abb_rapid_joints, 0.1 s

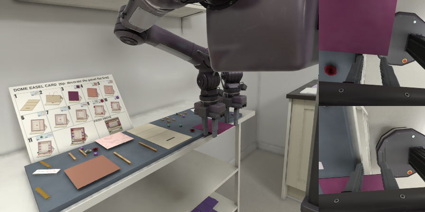R joints 88 72 -126 128 -58 -23 50, 286 -271 923, 0 2 -100, -100 0 0, 30. L joints 84 -12 -115 94 -66 -8 106, 286 -112 923, 0 -2 -100, -100 -1 0, 30. Torso joints 861. Base. Camera -131 478 1221, 75 -62 -24, -65 -75 -8
T_ROB_R: MoveAbsJ [87.7,71.7,-125.8,128.4,-58.2,-22.7,49.9], vmax, fine, tool0;
T_ROB_R: g_MoveTo 30.4;
T_ROB_L: MoveAbsJ [83.6,-11.7,-114.9,93.9,-65.7,-8.2,105.6], vmax, fine, tool0;
T_ROB_L: g_MoveTo 29.8;
Set_torso [860.9];
Set_base [0.0,0.0,0.0];

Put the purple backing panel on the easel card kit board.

T_ROB_R: MoveAbsJ [87.6,71.5,-125.7,128.5,-58.2,-22.8,50.1], vmax, fine, tool0;
T_ROB_L: MoveAbsJ [83.6,-11.9,-114.8,93.6,-65.8,-8.1,105.6], vmax, fine, tool0;
